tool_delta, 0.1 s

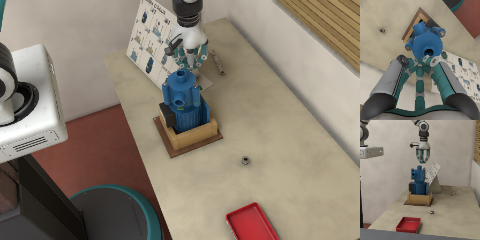R -24 649 727, -3 100 -1, -8 0 100, 10, tips 0 -13 146, 12 -4 147, 8 11 147, -7 10 147, -12 -4 147. Base. Camera 973, -6 78 62, 100 8 0

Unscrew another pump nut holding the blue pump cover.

R503510497502500548499t500500500i499500500m499499499r500500500l501500500 B500500500
